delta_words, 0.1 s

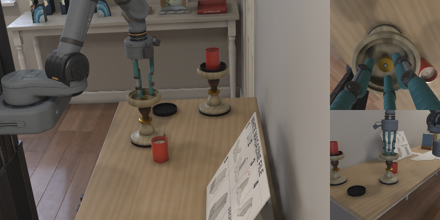R -132 732 1717, 0 100 0, 100 0 4, 38. Base. Camera 931, -3 43 90, 100 7 0

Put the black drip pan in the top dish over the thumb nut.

R right 10 up 19 away 35 ccw 9 open 40 B500500500
